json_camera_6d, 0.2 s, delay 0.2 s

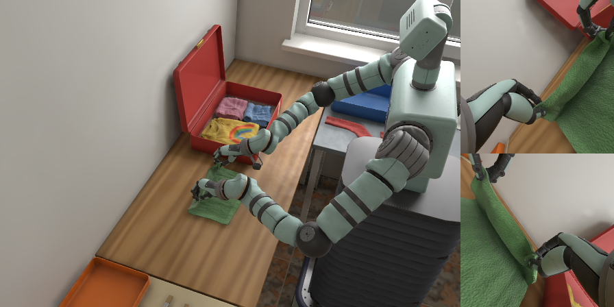R -36 39 1614, -39 60 70, -91 -37 -19, 0, tips 17 39 102, 15 53 106, 3 46 104. L -101 144 1467, -39 60 70, 79 61 -8, 0, tips 13 -36 103, 17 -47 105, 2 -41 103. Base. Camera 1171, 4 -74 -67
{"right": {"position": [-0.036, 0.039, 1.614], "rotation": [-0.146, 0.708, -0.692, -0.911, -0.369, -0.186], "gripper": 0.000, "thumb": [0.017, 0.039, 0.102], "index": [0.015, 0.053, 0.106], "middle": [0.003, 0.046, 0.104]}, "left": {"position": [-0.101, 0.144, 1.467], "rotation": [0.474, -0.519, 0.711, 0.790, 0.607, -0.083], "gripper": 0.000, "thumb": [0.013, -0.036, 0.103], "index": [0.017, -0.047, 0.105], "middle": [0.002, -0.041, 0.103]}, "base": [0.000, 0.000, 0.000]}

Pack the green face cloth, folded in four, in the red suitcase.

{"right": {"position": [-0.011, 0.059, 1.618], "rotation": [-0.154, 0.724, -0.672, -0.868, -0.424, -0.258], "gripper": 0.000, "thumb": [0.017, 0.061, 0.089], "index": [0.017, 0.030, 0.096], "middle": [0.004, 0.039, 0.100]}, "left": {"position": [-0.068, 0.171, 1.473], "rotation": [0.465, -0.505, 0.727, 0.743, 0.670, -0.010], "gripper": 0.000, "thumb": [0.017, -0.063, 0.088], "index": [0.016, -0.026, 0.094], "middle": [0.004, -0.035, 0.100]}, "base": [0.000, 0.000, 0.000]}
